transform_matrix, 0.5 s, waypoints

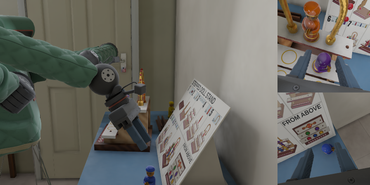R 411 -801 166, 44 -34 -83, -61 -80 0, 44. L 494 -432 206, 65 -28 -70, -39 -92 0, 50. Camera 119 -1446 468, 38 90 -22, 92 -39 -1
right matrix: 0.660 -0.606 0.444 0.411 -0.504 -0.795 -0.337 -0.801 0.557 -0.001 -0.830 0.166; gripper: 0.044
left matrix: 0.646 -0.393 0.654 0.494 -0.277 -0.920 -0.278 -0.432 0.711 -0.001 -0.703 0.206; gripper: 0.050

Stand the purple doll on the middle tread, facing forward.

right matrix: 0.660 -0.606 0.444 0.410 -0.504 -0.795 -0.337 -0.801 0.557 -0.001 -0.830 0.166
left matrix: 0.640 -0.405 0.654 0.494 -0.285 -0.914 -0.287 -0.432 0.714 -0.002 -0.700 0.206; gripper: 0.019
